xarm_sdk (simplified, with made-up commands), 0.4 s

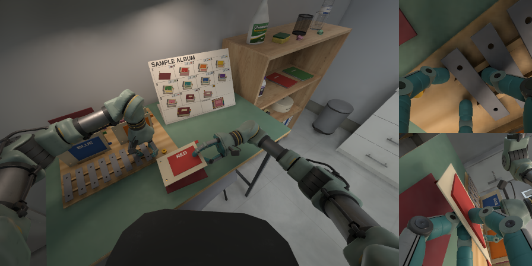R 444 35 78, -45 89 -12, 72 44 54, 0, tips 0 -7 146, 9 6 147, -6 2 145. L 494 244 25, 0 0 -100, -51 86 0, 45, tips 0 30 147, 26 -15 146, -27 -15 147. Base. Camera 107 5 560, 68 4 -73, 5 -100 0
right.set_servo_cartesian([443.9, 34.7, 78.0, 102.9, -56.5, -163.9])
right.set_gripper_position(2)
right.move_thumb(0.0, -7.0, 145.6)
right.move_index(9.4, 6.1, 146.8)
right.move_middle(-5.9, 2.0, 145.3)
left.set_servo_cartesian([494.0, 244.4, 25.5, 180.0, -0.2, -149.6])
left.set_gripper_position(267)
left.move_thumb(0.0, 30.4, 146.9)
left.move_index(26.1, -15.0, 146.4)
left.move_middle(-26.5, -14.9, 146.6)
base.move(0.0, 0.0, 0.0)

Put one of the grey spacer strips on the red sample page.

right.set_servo_cartesian([444.0, 35.0, 69.2, 102.9, -56.5, -163.9])
right.set_gripper_position(115)
right.move_thumb(0.0, 11.1, 134.6)
right.move_index(-18.0, -10.2, 125.4)
right.move_middle(18.1, -9.7, 126.4)
left.set_servo_cartesian([493.9, 244.2, 24.4, 180.0, -0.2, -149.6])
left.set_gripper_position(268)
left.move_thumb(0.0, 31.0, 146.8)
left.move_index(25.6, -14.7, 146.3)
left.move_middle(-26.3, -14.7, 146.6)
base.move(-0.1, 0.0, 0.0)
